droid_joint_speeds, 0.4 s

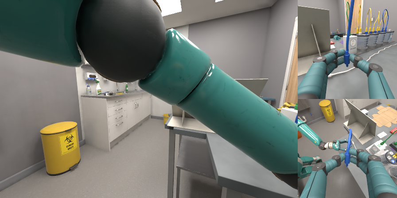R joints 106 112 -77 88 -41 80 -135, 433 -435 391, 44 54 -71, 77 -64 0, 6, tips 0 -12 144, 12 11 146, -12 12 146. L joints 101 -6 -112 59 -15 -51 -140, 557 -313 118, 77 -64 -4, -64 -76 -9, 7, tips 0 12 144, 12 -12 146, -12 -13 146. Torso joints 477. Base. Camera 198 22 241, 96 24 -14, 24 -97 0

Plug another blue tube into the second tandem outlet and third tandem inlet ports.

[0.00, 0.00, 0.00, 0.00, 0.00, 0.00, 0.00, 1.00, 0.000, 0.000, 0.000, 0.000, 0.000, 0.000, 0.000, 0.000, 0.000, 0.00, 0.00, 0.00, 0.00, 0.00, 0.00, 0.00, 1.00, 0.000, 0.000, 0.000, 0.000, 0.000, 0.000, 0.000, 0.000, 0.000, 0.000, 0.065, -0.177, -0.155]
